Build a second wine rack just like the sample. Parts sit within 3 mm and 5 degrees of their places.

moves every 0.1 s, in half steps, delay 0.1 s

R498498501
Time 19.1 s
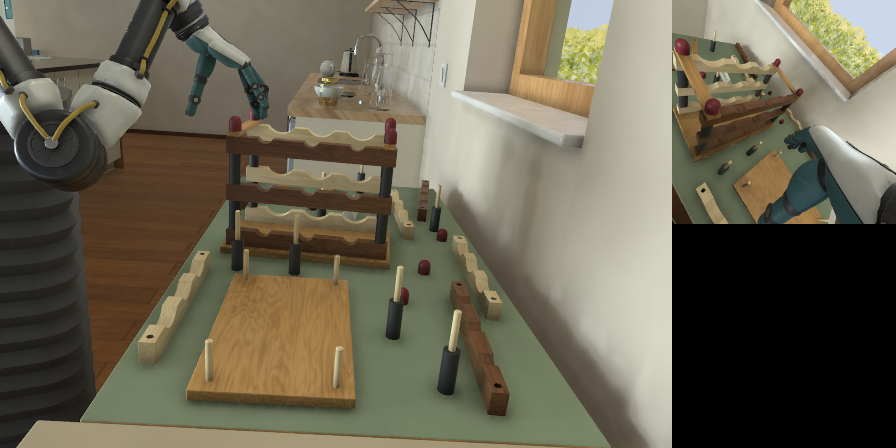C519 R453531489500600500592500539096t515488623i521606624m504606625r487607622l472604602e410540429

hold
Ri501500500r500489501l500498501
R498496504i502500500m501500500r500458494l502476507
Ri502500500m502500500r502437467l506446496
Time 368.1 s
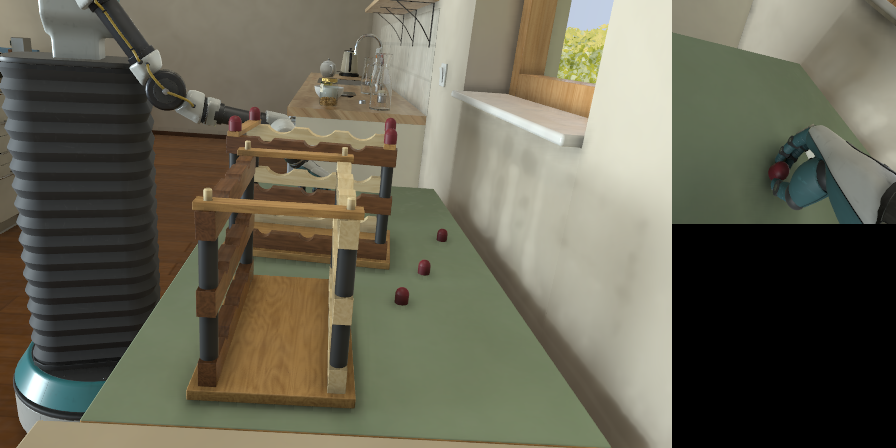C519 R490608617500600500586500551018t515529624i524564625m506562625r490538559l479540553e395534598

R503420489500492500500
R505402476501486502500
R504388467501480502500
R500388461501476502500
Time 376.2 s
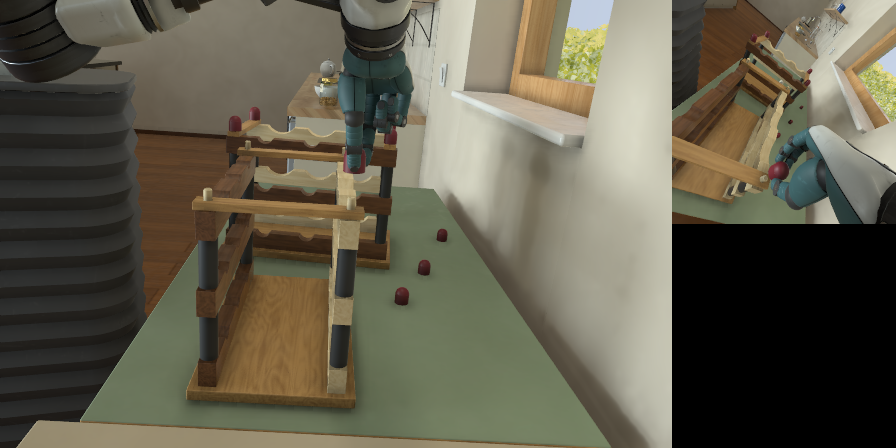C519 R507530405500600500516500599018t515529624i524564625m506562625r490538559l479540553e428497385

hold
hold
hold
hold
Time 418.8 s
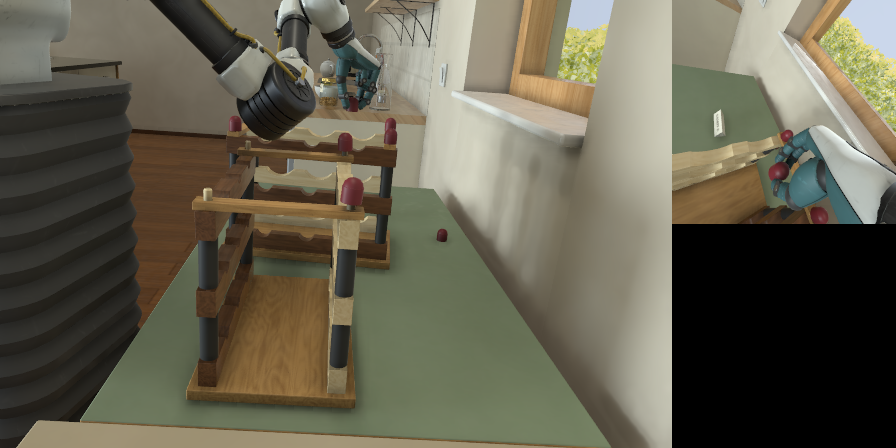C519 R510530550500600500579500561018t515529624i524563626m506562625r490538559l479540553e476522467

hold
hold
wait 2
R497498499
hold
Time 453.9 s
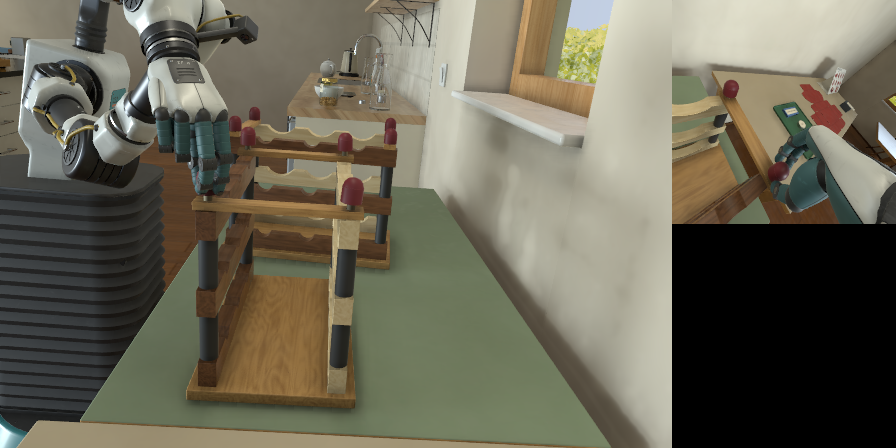C519 R463540404503600499550498413023t514526624i525565626m506562624r490538559l479539553e408547465

R498468504t501493500i499509500m500510501
R498454504t501497500i499505500r500502505l500499503
R498430504r500501504l501499503
R497414502r500501503
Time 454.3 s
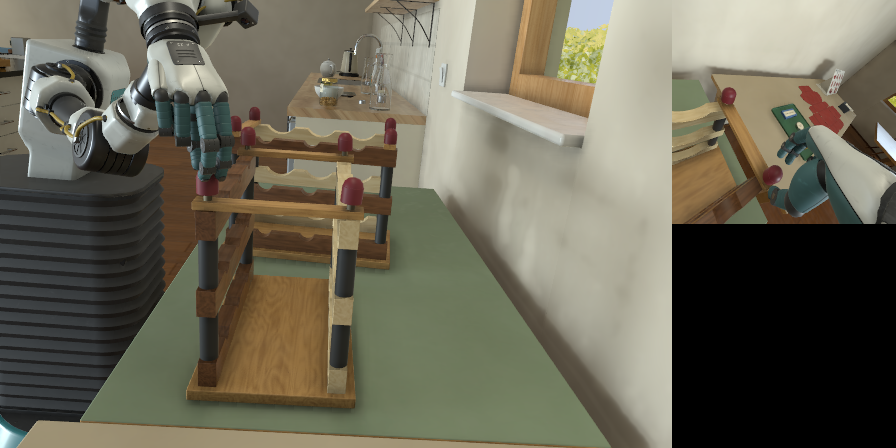C519 R463534404503600499550498413039t515519624i524574626m506573625r490539563l478539556e411543467

R498412504m501501500
R496430505r500501501l500500501
R497452502
R497472502
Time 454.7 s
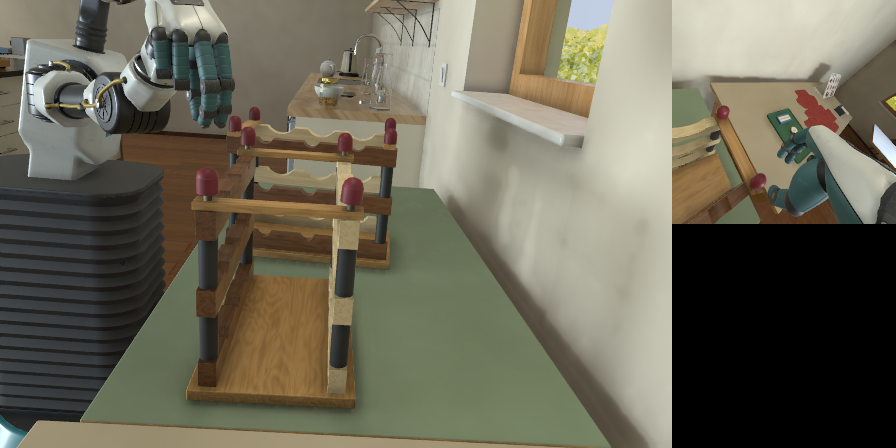C519 R463519404503600500550498413039t515520624i524574626m507574625r490540566l479538559e418527473

Rl500501501
hold
hold
Rt500501500
Rt515508501i501510500m500505501r500500501
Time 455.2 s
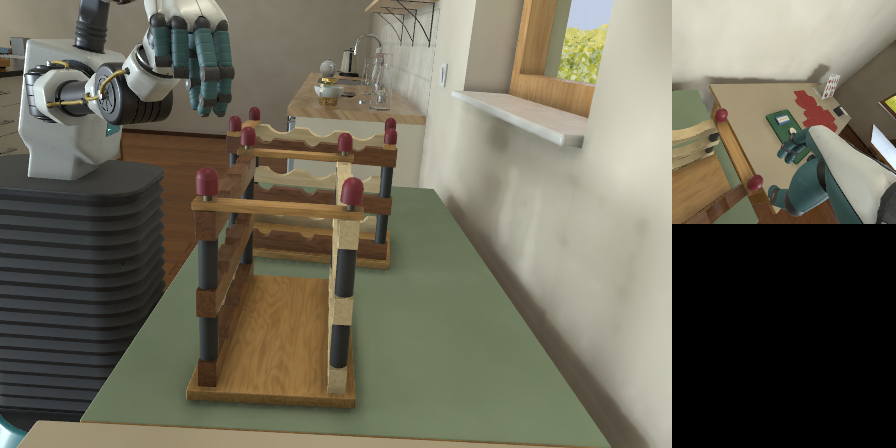C519 R463517404503600499550498413039t515520624i524574626m507574625r490540566l479539560e419523474

Rt539526494i502535495m500521503r499500517l500499506
Rt550546478i503554483m499555495r496527548l496508530
Rt536560462i502551476m498568479r493578546l487542543
Rt502561455i500530481m498551475r493597514l479576522
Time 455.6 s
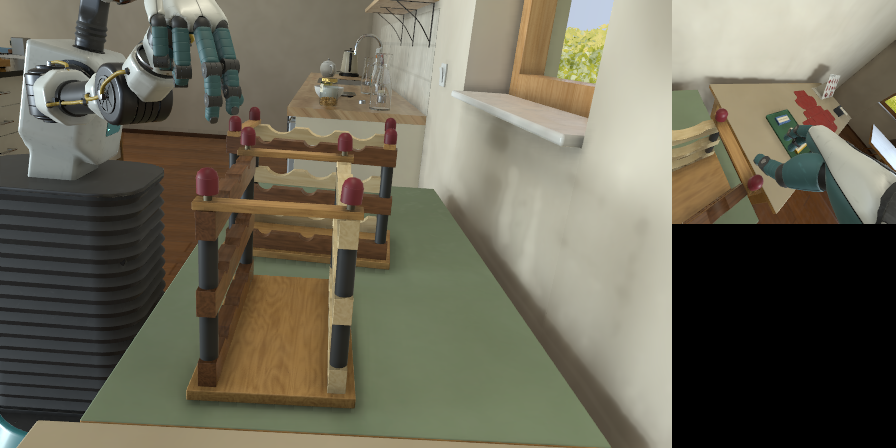C519 R463517404503600499550498413049t564553612i526619616m506615626r488551604l479542581e419523474

Rt486540470r496575483l485572495
Rt484518488i500507492m499508492r499532480l495541482
Rt492505498r500511490l501513489
R499496505t497501500m500502498l501504495
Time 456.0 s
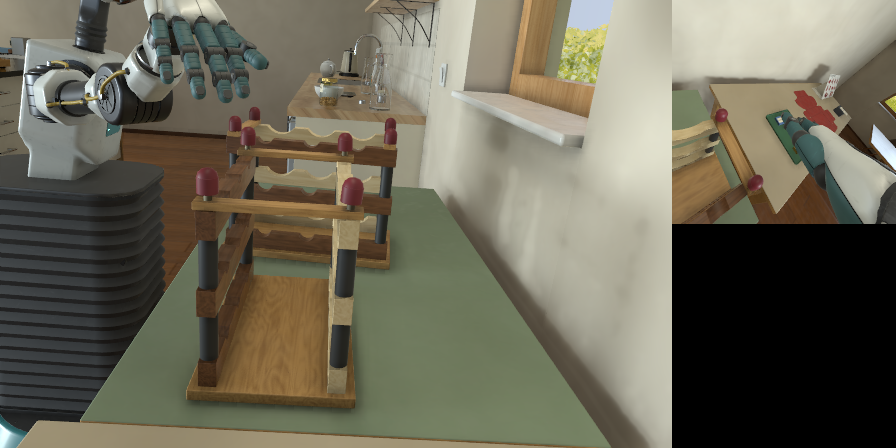C519 R463517404503600499550498413028t558603575i526641599m504652603r482642600l459620589e419523474

R506496518496500498500m500501499
R518498534494502494500i500501500
R532508562490502492500
R542520587487502489500
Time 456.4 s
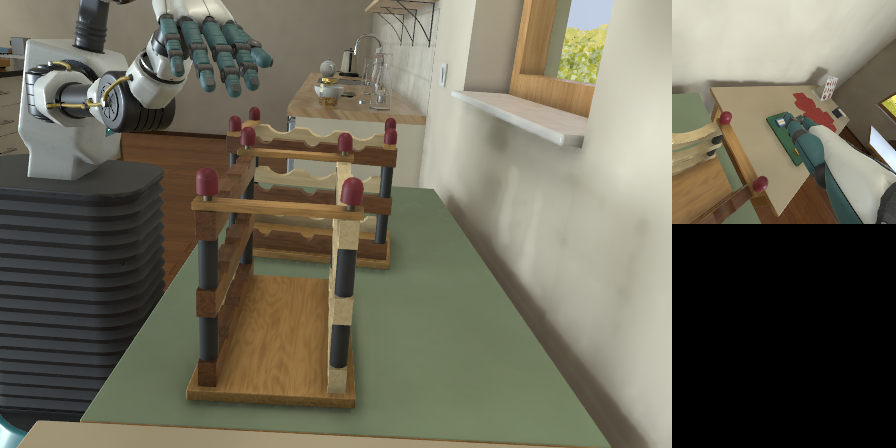C519 R466517408505600497549494413030t555604575i527644596m504653602r482645597l460622585e419527474

R542528594486502488500
R533530587486502488500
R521526571488502491500
R512520556491500493500
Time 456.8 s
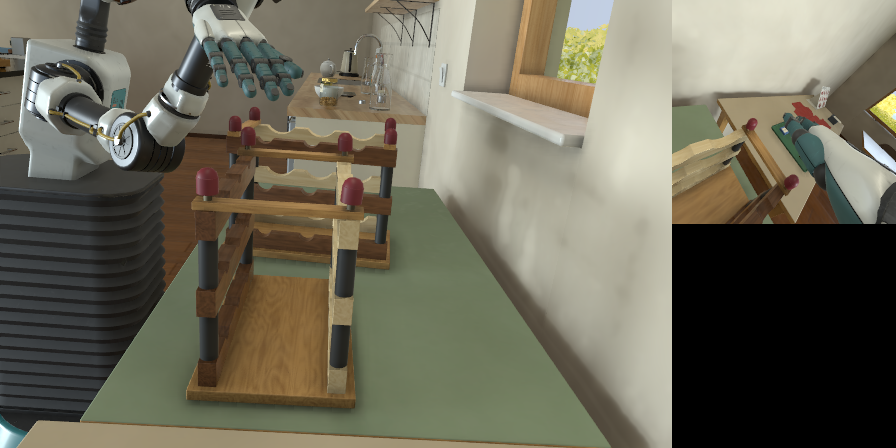C519 R474523424513598486547482413030t556603575i527644597m504653602r482645598l460622585e422544478

R505510532
R501502513499500498500
hold
hold
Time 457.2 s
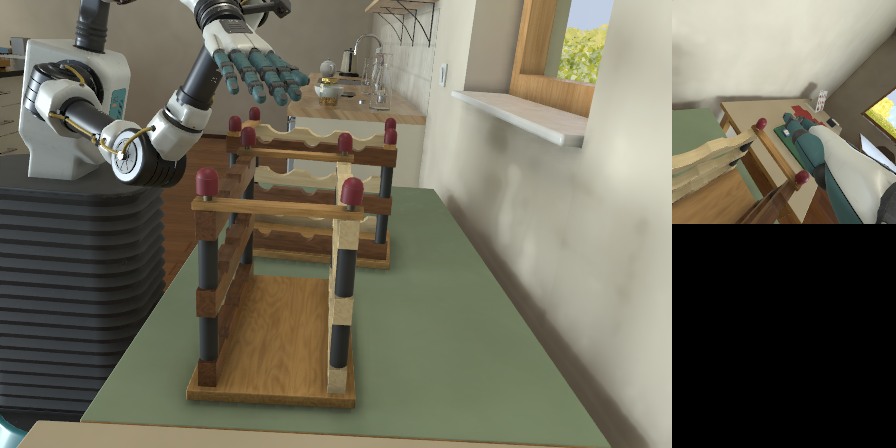C519 R475526429515597483546478414030t556603575i527644597m504653602r482645598l460622585e422551480

hold
hold
hold
R498494501
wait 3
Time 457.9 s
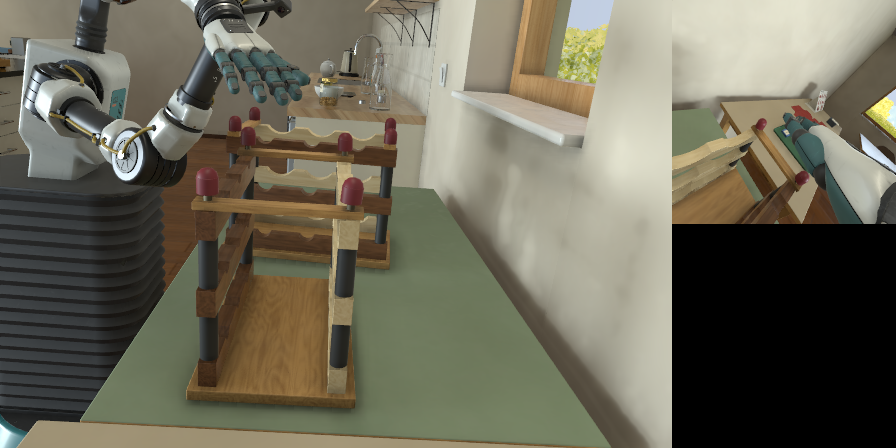C519 R475525429515597484546478414030t556603575i527644597m504653602r482645598l460622585e422551480

hold
B499499501
B497496503
B495492505
B493488507
B491484509
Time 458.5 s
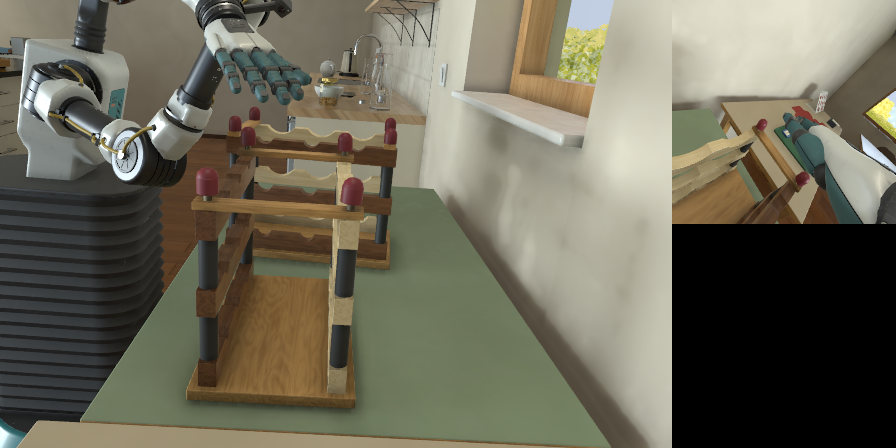C519 R476525429515597484547478414030t556603575i527644597m504653602r482645598l460622585e421551479

B489481511
B487479512
B485476514
B484473516
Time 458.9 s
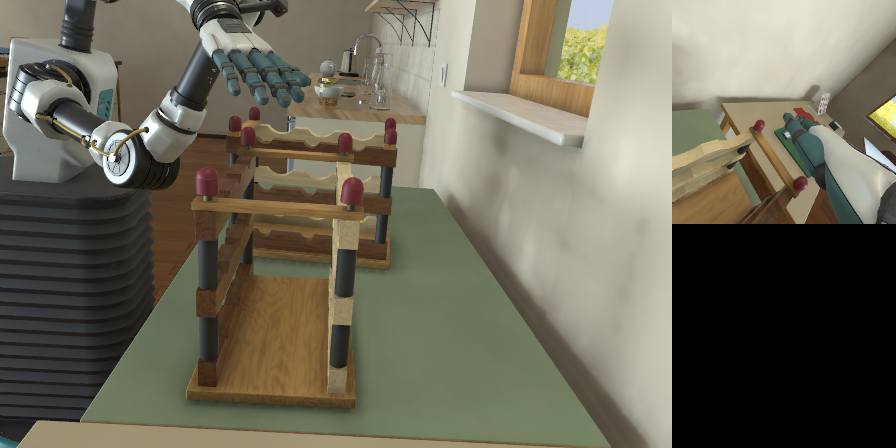C519 R476526425516597484549478416030t556603575i527644597m504653602r482645598l460622585e420551473

B483470518
R498496501 B481467520
B479465521
B478463522
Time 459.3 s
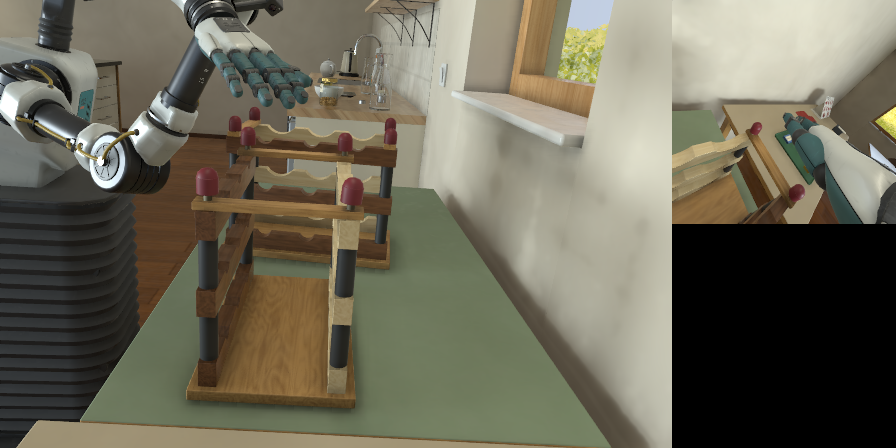C519 R476525420516597485554478419030t556603575i527644597m504653602r482645598l460622585e418551465

B477461523
B477460524
B476458525
B475457526
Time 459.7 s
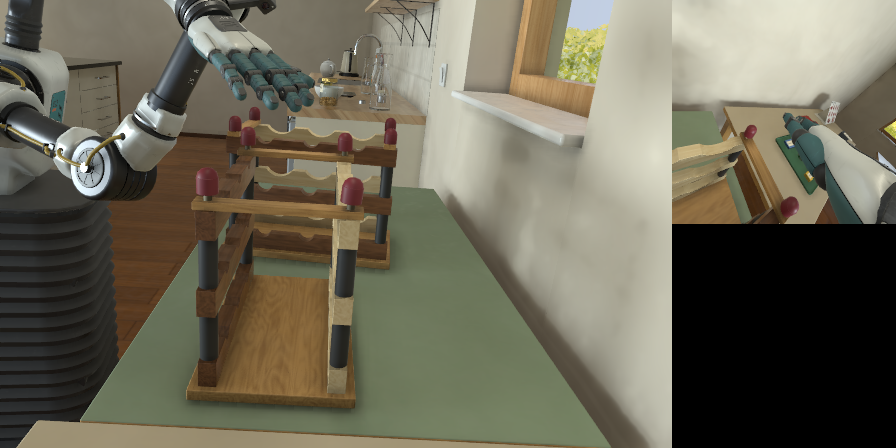C519 R477525412518597486559478422030t556603575i527644597m504653602r482645598l460622585e416551454

B474456526
B474455526
B474454527
B474455527
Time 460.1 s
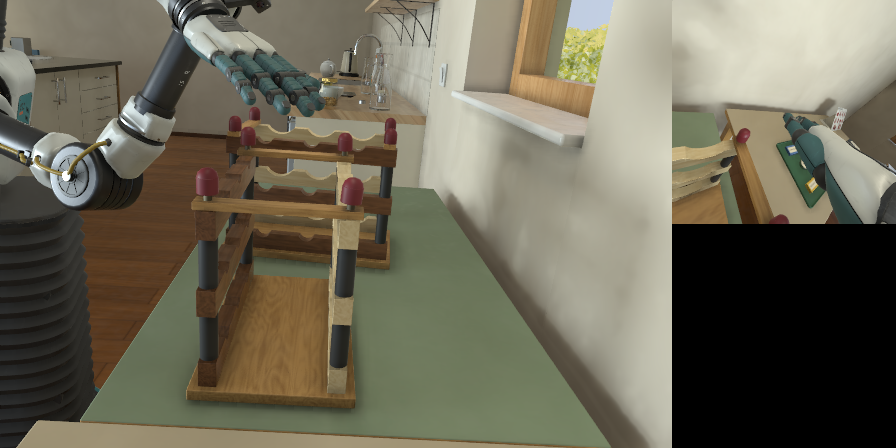C519 R479525404519597488565478427030t556603575i527644597m504653602r482645598l460622585e415551441

B474455527
B475456526
B475455526
B475457525
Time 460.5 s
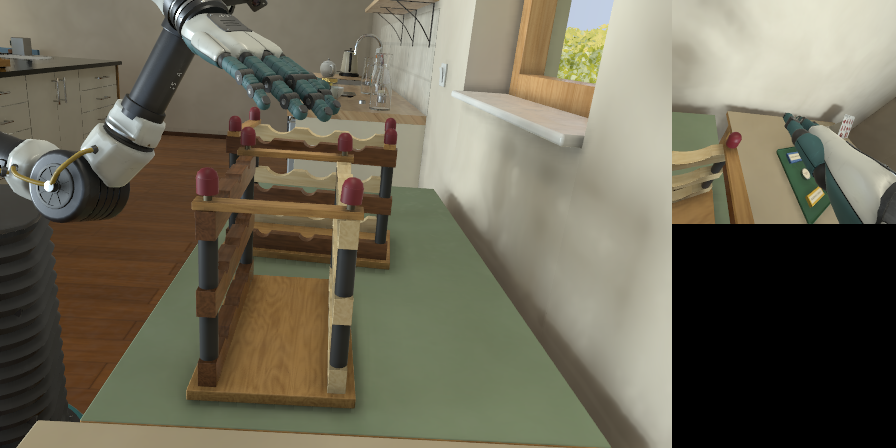C519 R481525397519597489571478433030t556603575i527644597m504653602r482645598l460622585e415551428

B475458525
B477460524
B477461523
B478463522
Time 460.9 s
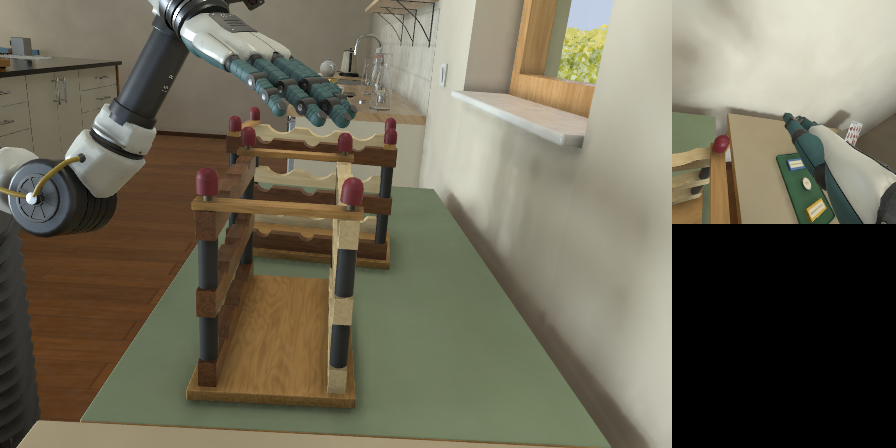C519 R484525389520597491575478438030t556603575i527644597m504653602r482645598l460622585e415551415

B480465521
B482468519
B483471518
B484473516
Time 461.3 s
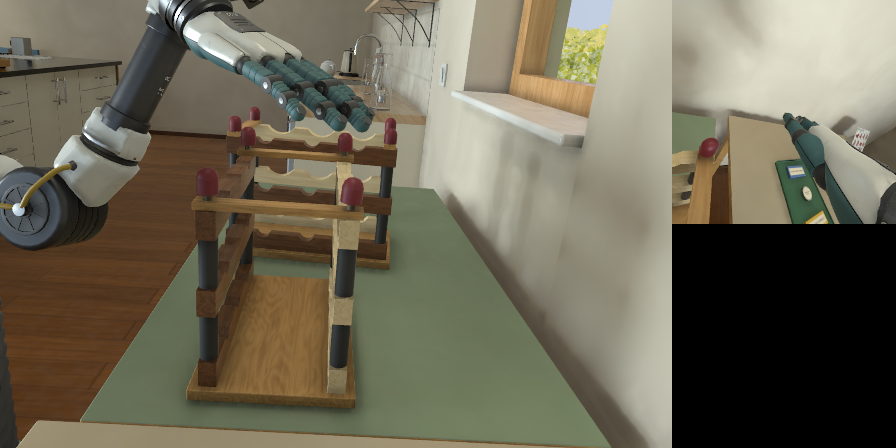C519 R487525383521597492579478443030t556603575i527644597m504653602r482645598l460622585e417551405

B485476515
B487479513
B489482511
B491485508
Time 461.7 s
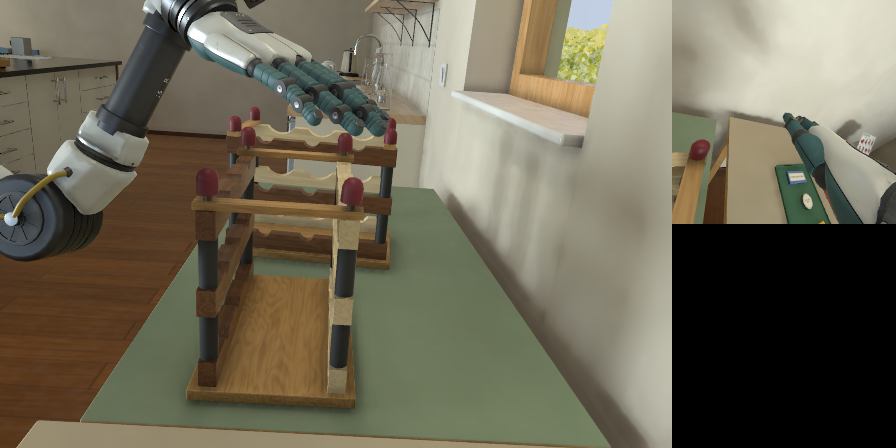C519 R489525379521597493582478447030t556603575i527644597m504653602r482645598l460622585e418551398

B494489506
B496492505
B497496503
hold
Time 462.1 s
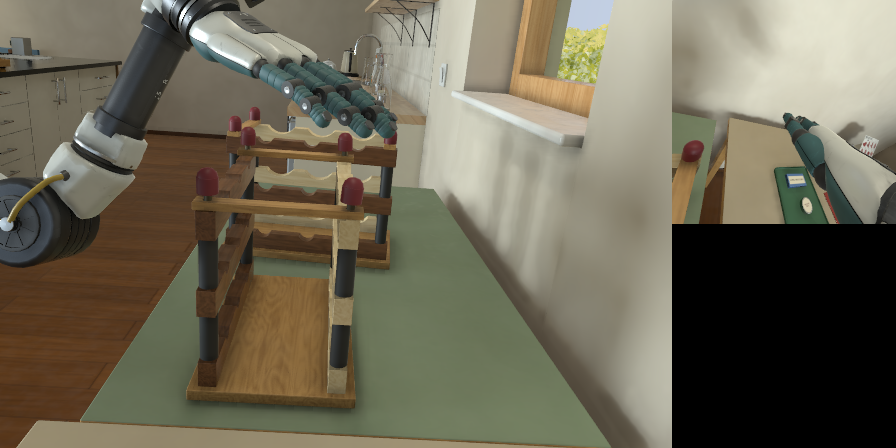C519 R491525377521597493583478448030t556603575i527644597m504653602r482645598l460622585e419551395

hold
hold
hold
hold
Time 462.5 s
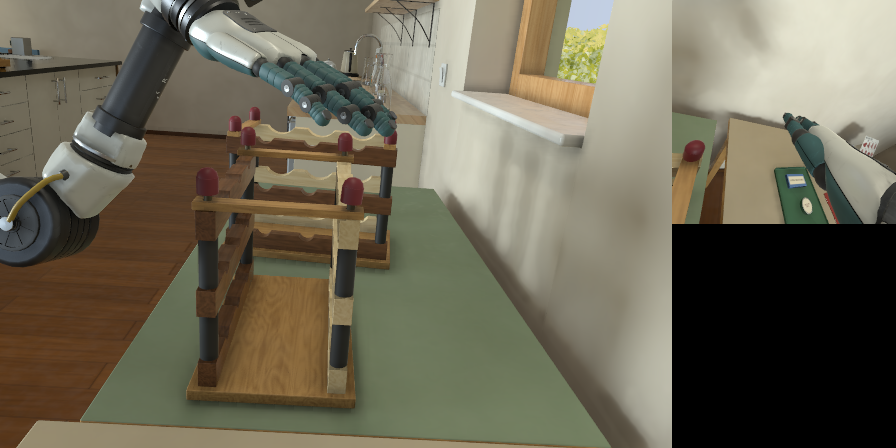C519 R490525377521597493583478449030t556603575i527644597m504653602r482645598l460622585e419551394

hold
hold
R490508515496500498500
R484522533494500494500
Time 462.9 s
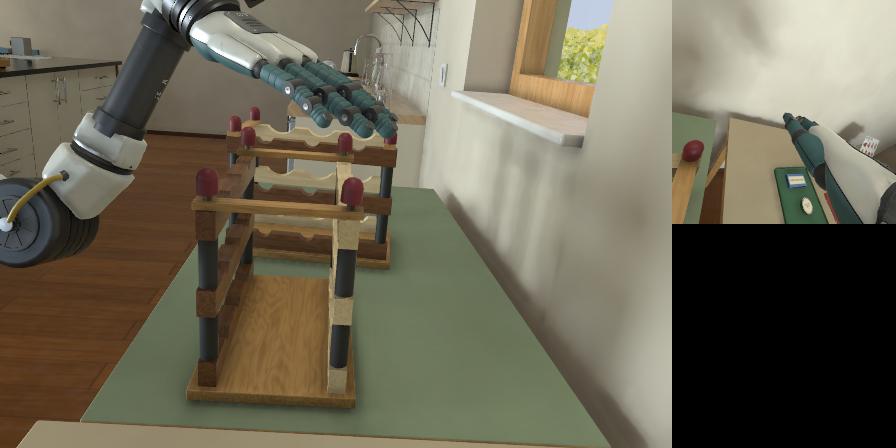C519 R490525377521597493583478448030t556603575i527644597m504653602r482645598l460622585e419551394

R474540555489500490500
R466548569487500487500
R459554576485500486500
R456556575486498485500
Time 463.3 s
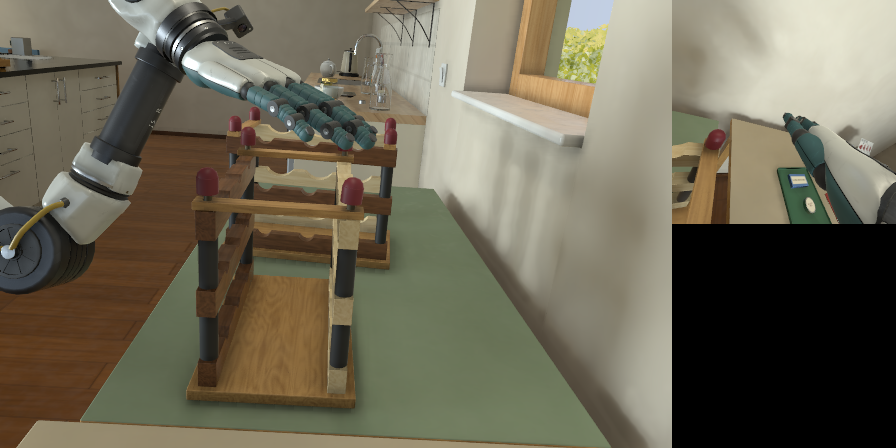C519 R487532385527595487581470450030t556603575i527644597m504653602r482645598l460622585e416562396

R455556569486498485500
R456554559489498486500
R464544545491498489500
R473534532494498494500
